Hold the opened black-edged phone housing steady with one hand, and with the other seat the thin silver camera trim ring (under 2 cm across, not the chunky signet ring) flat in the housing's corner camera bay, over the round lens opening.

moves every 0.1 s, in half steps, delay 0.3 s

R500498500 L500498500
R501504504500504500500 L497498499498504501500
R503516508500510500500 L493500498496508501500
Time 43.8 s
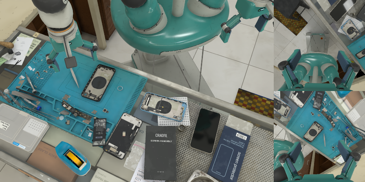C559 R449646355500600500405500468096e461589426 L564635367500600500405500468096e584595433

R502532512500516500500 L488502496494514502500
R505546515500524500500 L485506493492520503500
R507556519500530500500 L479508488489526504500
R508562523500534500500 L476508487487530505500
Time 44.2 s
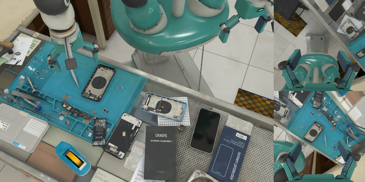C559 R450650356500600500403500475096e461588427 L562636366499600498403499474096e584595434

R509566525498536501500 L476506487487532505500
R509568525498536501500 L476508487487532505500
R509568525500534500500 L476510485487532506500
R508566523500534500500 L476508485487532506500
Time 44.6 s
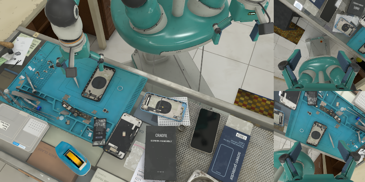C559 R451664361500600500400500500096e461588430 L558638364495599490400494496096e585593436

R509560520500532500500 L476508487487530505500
R508552518500528500500 L475508488487530505500
R505540515500522500500 L475508488487532505500
R503526509500514500500 L476510485487532505500
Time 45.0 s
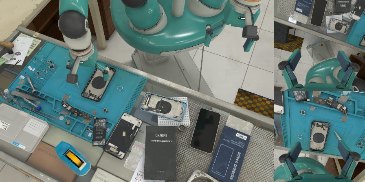C559 R453679366500600500403500526096e460588429 L552641360487598483403491521096e585593437

R502512506500508500500 L476510485487532505500
L476510487489532506500
L476508487487530506500
R501498502 L475508488487530505500
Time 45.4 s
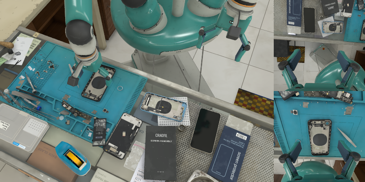C559 R454686368500600500407500538096e460589428 L547644357479595478411491545096e585593437

L475508488487532505500
L475508488487532505500
L476508487487532505500
L476508487487530506500
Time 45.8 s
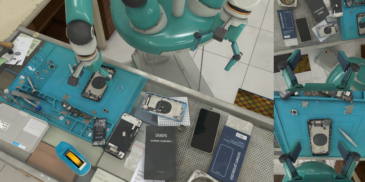C559 R454686368500600500408500538096e460589428 L541646354470592475425493566096e585594435

L477508489489528506500
L482506491491524503500
L487504492492518503500
L490502497494512502500
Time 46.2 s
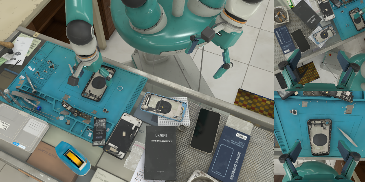C559 R454686368500600500407500538096e460589428 L536648351460588475443497582096e585596433

L494500500496506501500
hold
hold
hold
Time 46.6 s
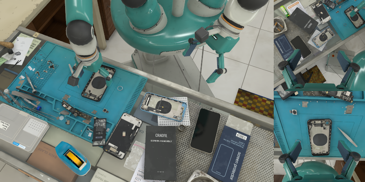C559 R454686368500600500407500538096e460589428 L534650350457587476452500588096e585597432

hold
L500496500
R498496501 L500494500
hold
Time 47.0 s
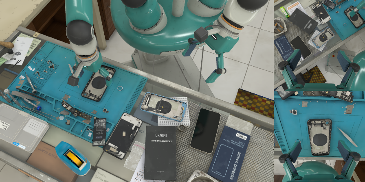C559 R454686368500600500407500538096e460589428 L534650350456587475452500588096e585596432

hold
R500500500500500500494 L499498503
R500510500
R499524503 L500498500500502500500
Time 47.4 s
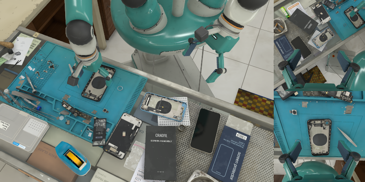C559 R454686368500600500407500538096e460589428 L534649350456587475452500587096e585597432

R499534503 L500498500
R498538501
R500532500
R501522502
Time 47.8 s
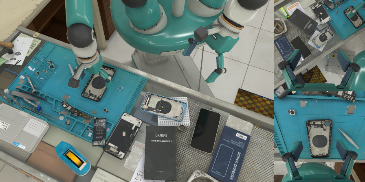C559 R454691368500600501407500538090e459590425 L534649350456587476452500588096e585597431

R499510503
hold
hold
R500498500499500498460
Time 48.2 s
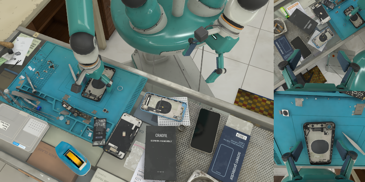C559 R454697368500600500408500538090e458591422 L534649350456587476452500588096e585597431

R500498500499500498460
R500496500500500500460
R501496502500500500460
R501498502498500501460
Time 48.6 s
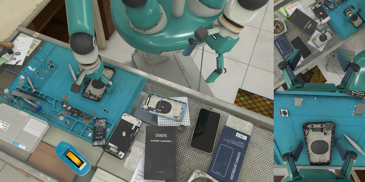C559 R454697368501600500407500538086e458591422 L534649350456587476452500588096e585597431

R500498500500500500490
R500498500500500500490
R500498500500500500490
hold
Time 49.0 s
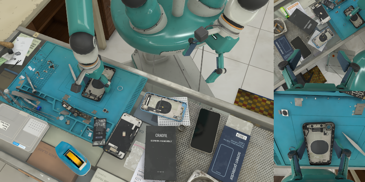C559 R454697368500600500408500538075e458591422 L534649350456587476452500588096e585597431

hold
hold
hold
R500480500 L493500498498500505500
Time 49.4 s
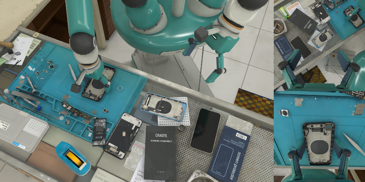C559 R454697368500600500408500538075e458591422 L534649350456587476452500588096e585597431

R500462500 L487502494496502512500
R502444495500504500500 L482504491493502517500
R504436488500508500500 L475508488491504522500
R510436475500514500500 L469510483488504527500
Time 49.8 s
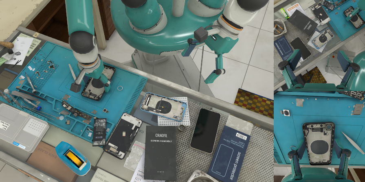C559 R454693368500600500407500538075e459590425 L532650349452584475453500588096e585597431

R517444462500520500500 L468510481487504530500
R518458456500524500500 L466512482485506531500
R520470453500526500500 L466512482485506531500
R519474451500526500500 L466512482486504532500
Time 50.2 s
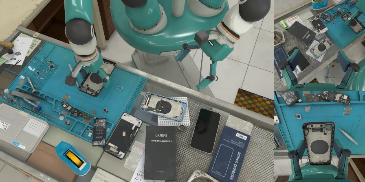C559 R456680363500600500412500548075e460589427 L526652346436571470456498590096e587598430

R520474453500526500500 L466512482486504532500
R520474453499528498500 L466512482485506531500
R521476450499528498500 L466510482485506531500
R521476450500526500500 L468510481486504532500
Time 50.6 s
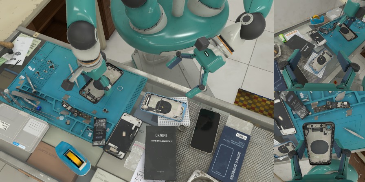C559 R461674352500600501423499564075e462591420 L518655342421551467460497592096e588602425

R522474452500526500500 L468510481486504532500
R520474453498526501500 L466510482486506532500
R520474453498526501500 L467508484485506531500
R520474453500526500500 L474508486488504525500
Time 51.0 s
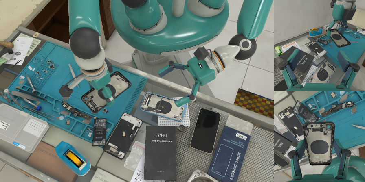C559 R465669341500600501439499579075e464594411 L511659338410527466464498593096e586610417

R522474454500526500500 L479506488489502523500
R530476458499526498500 L485504493491502518500
R537478466500524500500 L489502498495502510500
R547482484500516500500 L496498499498500505500
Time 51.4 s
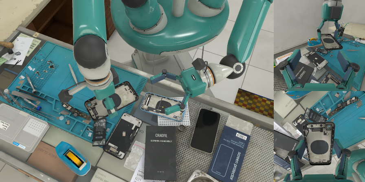C559 R470664330500600501456499590075e467599402 L505661334406505467467500594096e583620410

R554488503498508501500
R556494515 L499496503
R553496520
R544496517
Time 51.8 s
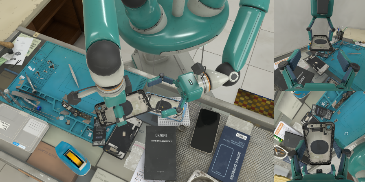C559 R480660326500600501468499595075e472601397 L503661333405500468468500595096e582623408

R531496510
R515498507
hold
hold
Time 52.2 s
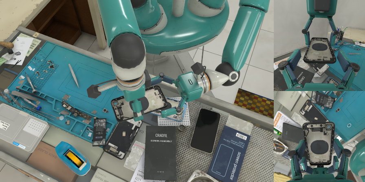C559 R490660329500600500468500595075e475598399 L503661333405500468468500595096e582623408

hold
L500498500500500500460
L500498500500500500460
L499498503500500500460
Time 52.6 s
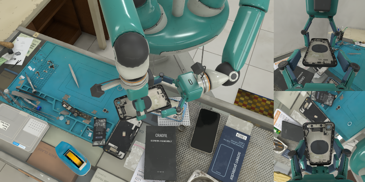C559 R490660329500600500468500595075e475598400 L503661333405500468468500595096e582623408

L499496503500500500460
L501496502500500500460
L500496500500500500490
L500496500500500500490
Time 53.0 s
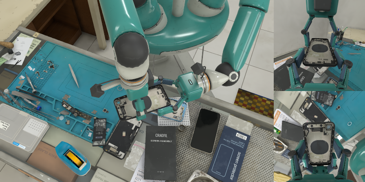C559 R490660329500600500468500595075e475598400 L503661334405500468468500595075e582623408

L500496500500500500490
hold
R501496502500500500500
hold
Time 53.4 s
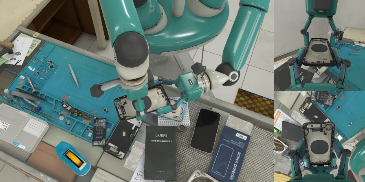C559 R490660329500600500468500595075e475598400 L503661334405500468468500595075e582623408

hold
hold
hold
R499498503500500500515
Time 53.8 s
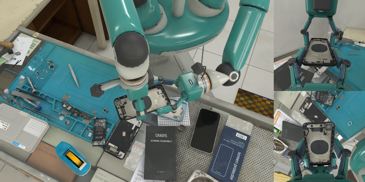C559 R490660329500600500468500595075e475598400 L503661334405500468468500595075e582623408

hold
hold
hold
hold
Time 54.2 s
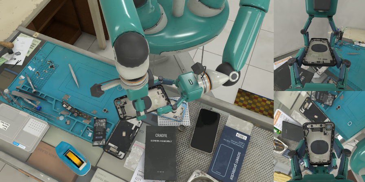C559 R490660329500600500468500595075e475598400 L503661334405500469469500595075e582623408

hold
R501488502
R501472502
R498454507
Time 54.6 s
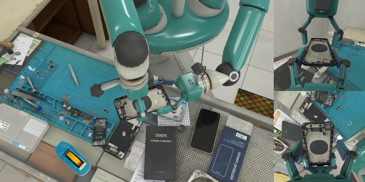C559 R490660329500600500468500595090e475598400 L503661333405500468468500595075e582623408

R491440518499498503500
R480448541496494508500
R467472571496488512500
R457490591494486515460
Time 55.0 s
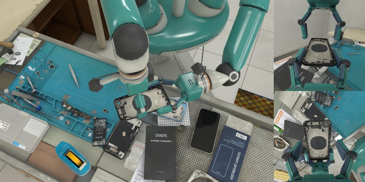C559 R489652331500600500468500595090e476597402 L503661333405500468468500595075e582623408

R455498596493486517460
R457512591493486515460
R462534581494488513460 L500498500
R470560561497492510460
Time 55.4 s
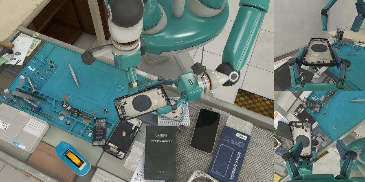C559 R481649349489599494459500591082e469588421 L503661334405500468468500595075e582623408

R483584536500496506471
R492596520
R496598512
R497590510
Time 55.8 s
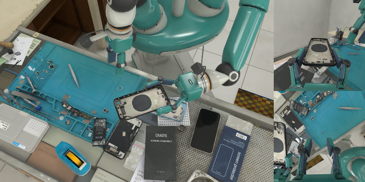C559 R475662362482598490453500588028e464585434 L503661334405500468468500595075e582623408

R497578510
R498560507
R499540504
R499520504
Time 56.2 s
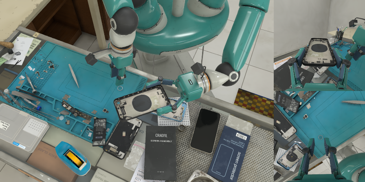C559 R474682364482598491453499588027e465587428 L503661333405500468468500595075e582623408

R499506503
hold
hold
R500506500
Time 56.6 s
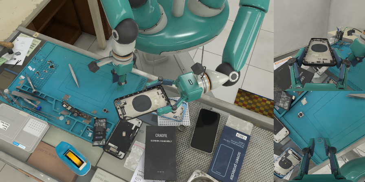C559 R474689365482598491453500588027e465588424 L503661333405500468468500595075e582623408

R501514502
R499520503
R500520500
R500518500
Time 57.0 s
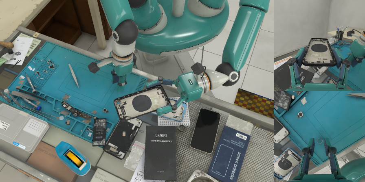C559 R474691365482598491453500588027e465588423 L503661333405500468468500595075e582623408

R499514503
R499506503
hold
R500500500500500500490
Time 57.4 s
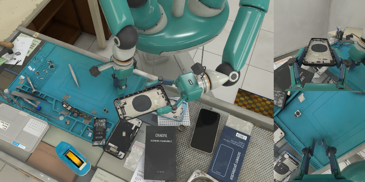C559 R474695365482598491453500588027e465589420 L503661333405500468468500595075e582623408

R500500500500500500490
R500500500500500500490
R499500503500500500490
R498500501500498500496
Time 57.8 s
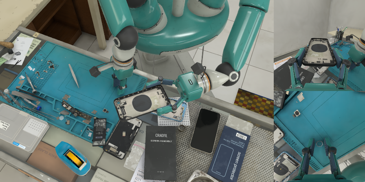C559 R474695365482598490453500588022e465589420 L503661334405500468468500595075e582623408

hold
hold
hold
hold
